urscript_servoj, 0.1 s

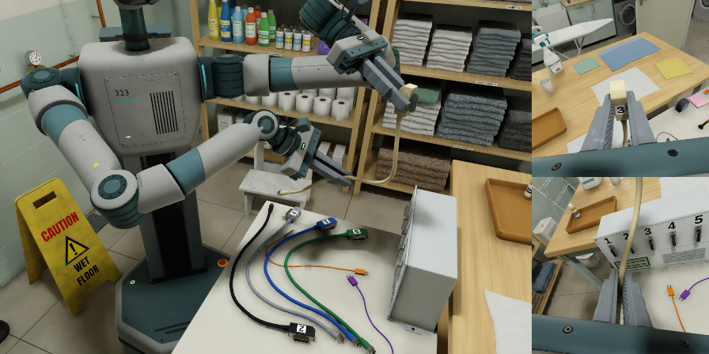R joints 76 -18 -78 93 -136 61 74, 456 451 253, 25 79 -56, 69 -55 -47, 8. L joints 98 71 -53 130 57 -109 -115, 559 491 504, 78 40 -48, 46 -89 1, 19. Torso joints 705. Camera 1144 30 821, -77 24 -59, 29 96 1
servoj([1.3266, -0.3179, -1.3611, 1.6230, -2.3822, 1.0627, 1.2969]) # right
rq_move(239) # right
servoj([1.7153, 1.2399, -0.9281, 2.2679, 0.9863, -1.9052, -1.9997]) # left
rq_move(217) # left
set_torso([0.705])

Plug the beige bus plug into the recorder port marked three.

servoj([1.4132, -0.2546, -1.4124, 1.6934, -2.2848, 1.0559, 1.1005]) # right
rq_move(255) # right
servoj([1.6693, 1.2435, -0.9416, 2.2763, 1.0091, -1.8968, -1.9598]) # left
rq_move(255) # left
